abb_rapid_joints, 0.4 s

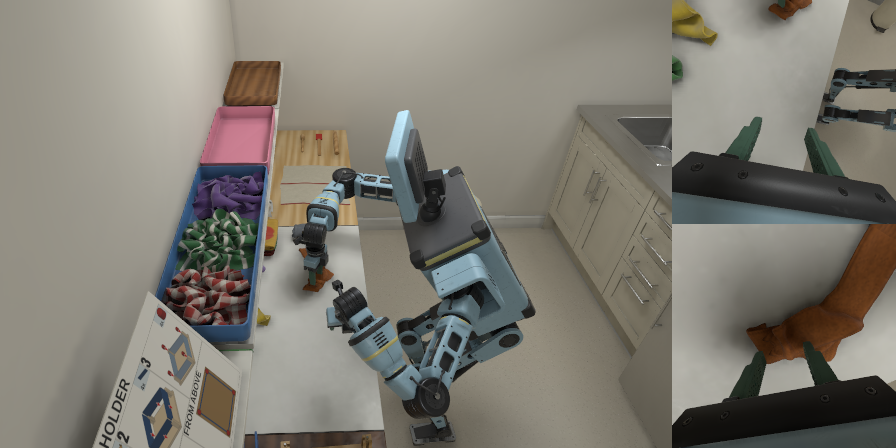R joints 120 27 -92 99 88 -86 97, 508 -90 44, -1 1 -100, -42 -91 -1, 52. L joints 88 61 -29 120 105 -102 -30, 430 271 191, 3 -42 -91, -100 -8 0, 60. Torso joints 317. Base. Camera 518 1239 1348, -5 -78 -62, -100 5 2
T_ROB_R: MoveAbsJ [119.9,26.9,-92.4,99.0,87.6,-86.2,97.2], vmax, fine, tool0;
T_ROB_R: g_MoveTo 52.3;
T_ROB_L: MoveAbsJ [88.0,61.5,-29.2,120.3,104.5,-101.8,-29.5], vmax, fine, tool0;
T_ROB_L: g_MoveTo 60.1;
Set_torso [316.5];
Set_base [0.0,0.0,0.0];

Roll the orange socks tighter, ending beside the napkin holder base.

T_ROB_R: MoveAbsJ [119.6,26.9,-92.5,99.0,87.2,-86.0,97.2], vmax, fine, tool0;
Set_base [-0.1,0.2,0.0];
